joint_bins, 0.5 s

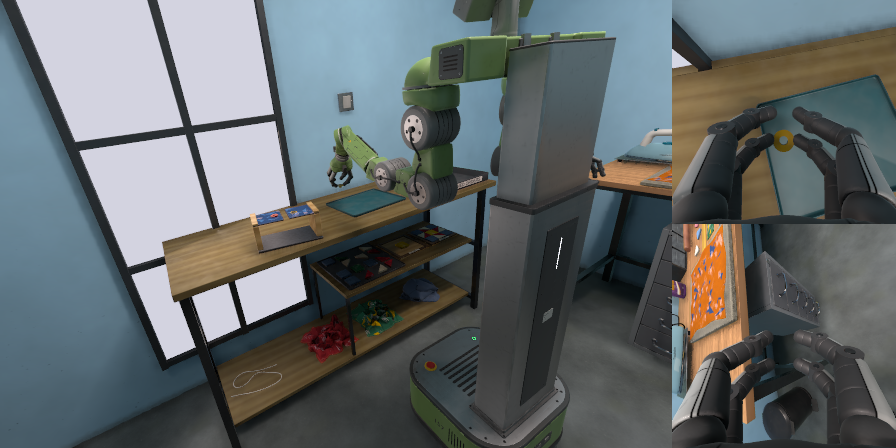R joints 75 -19 69 63 106 109 -13, 54 -692 852, -52 -46 -72, 8 81 -58, 22, tips 18 -19 147, 18 19 146, -18 19 146, -18 -19 146. L joints -1 -3 85 33 36 -97 108, 677 158 923, 56 -13 -82, -22 -98 0, 16, tips 18 17 146, 18 -16 147, -18 -19 147, -18 19 147. Torso joints 599. Base. Camera -543 818 1290, 82 -42 -38, -49 -86 -11

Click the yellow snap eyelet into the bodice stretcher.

128 126 134 123 129 126 130 45 128 128 128 128 128 128 128 128 128 128 128 128 180 103 153 150 179 86 103 33 128 128 128 128 128 128 128 130 127 128 126 128 127 128 128 128
